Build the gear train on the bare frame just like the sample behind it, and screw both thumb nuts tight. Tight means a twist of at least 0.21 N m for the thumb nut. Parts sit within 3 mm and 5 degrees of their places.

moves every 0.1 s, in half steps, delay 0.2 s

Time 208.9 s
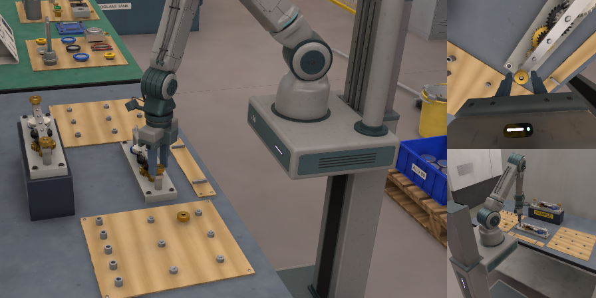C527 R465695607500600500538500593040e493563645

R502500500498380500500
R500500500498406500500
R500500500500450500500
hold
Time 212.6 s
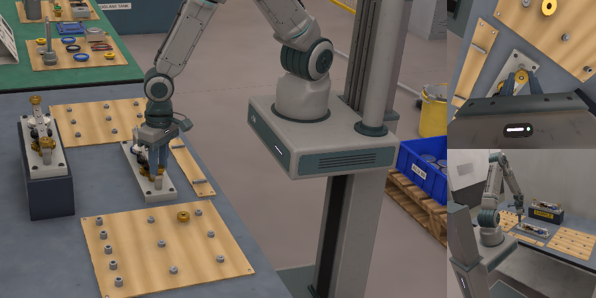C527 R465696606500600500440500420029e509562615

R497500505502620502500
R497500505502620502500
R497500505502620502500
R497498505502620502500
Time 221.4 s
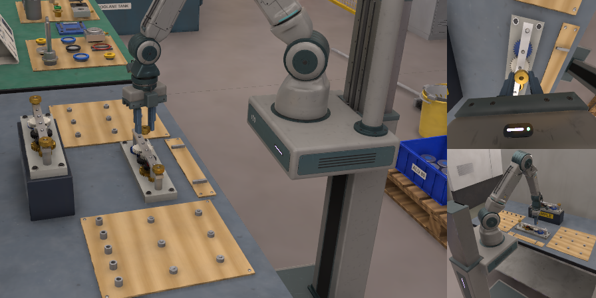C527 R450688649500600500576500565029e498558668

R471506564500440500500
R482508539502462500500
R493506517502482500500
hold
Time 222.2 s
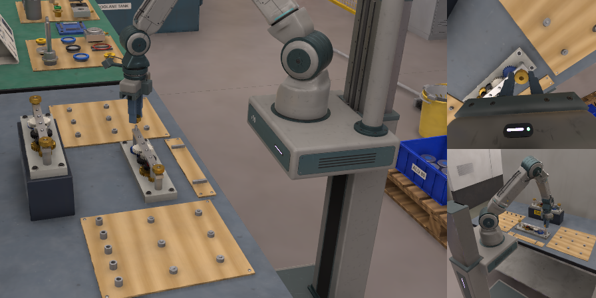C527 R442689667500600501527499596029e496564685

R502512498
R502516498
R500514498
R500514498
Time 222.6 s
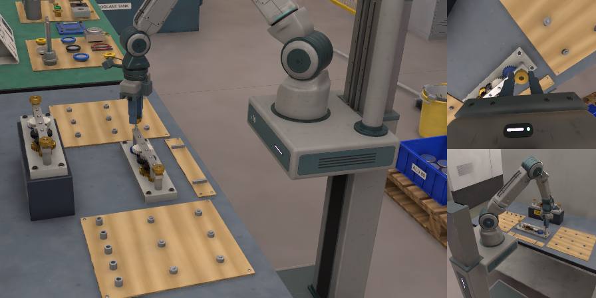C527 R443690667500600500528500596029e496564686

R500514500
R500512502
R500508502
hold
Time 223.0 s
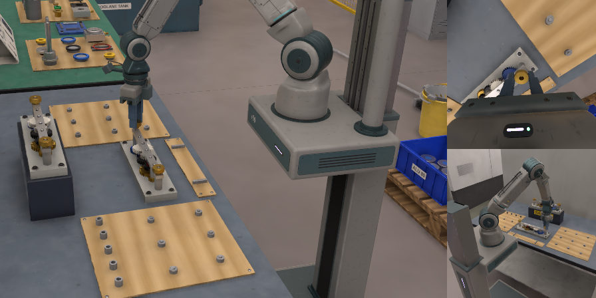C527 R443694667500600500528500596029e494566686

hold
hold
R500500500500544500500
R500500500500588500500e496488458
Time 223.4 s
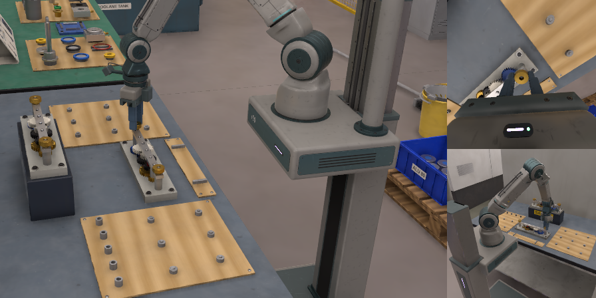C527 R443694667500600500528500596029e493567686

R500500500500614498500
R500500500500616498500
R500500500500616500500
R500500502500614500500
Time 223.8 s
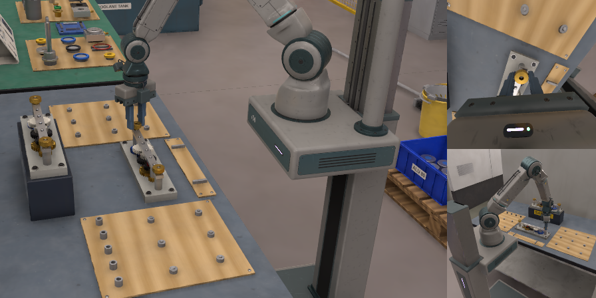C527 R443694667500600500576500565029e493565680

R500500502500614498500
R500500502502614498500
R500500502502616498500
R500500502500616500500
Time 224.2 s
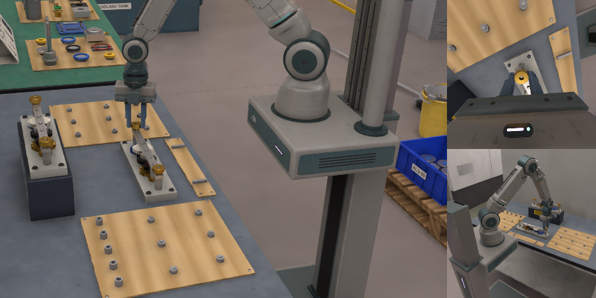C527 R443694667500600499598500481029e492563669

R500500502500616500500
R500500502500614500500
R500500502502614500500
R500500502500614500500
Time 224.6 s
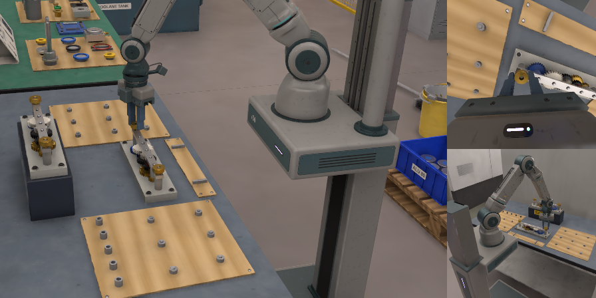C527 R443694666500600499563500422029e491563663

R499500504500616500500
R499500504500616500500
R499500504502614500500
R499500504502614500500
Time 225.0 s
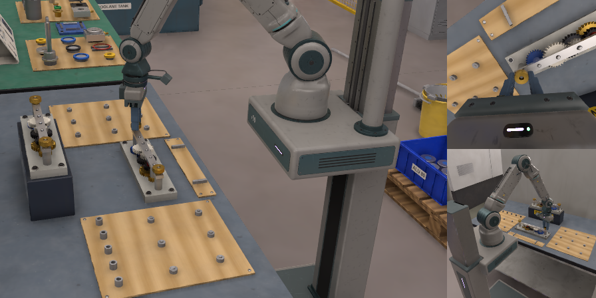C527 R443694666500600499488499401029e491564655

R499498504500616500500
R499498504500616500500e496516446
R499498506502614500500
R501498506502614500500
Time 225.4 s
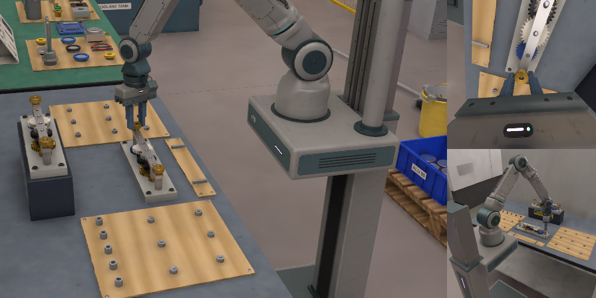C527 R443695666500600499420499440029e490565646

R501498506502616500500
R501498506502616500500
R501498506502614500500
R501498506502614500500
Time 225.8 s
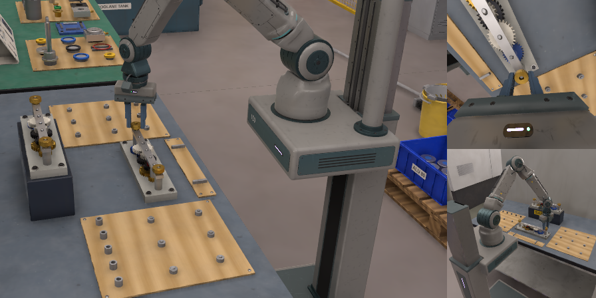C527 R443695666500600499401500515029e490569636

R501498506502616500500
R501498506502616500500
R501498506502616498500
R501498506502614498500
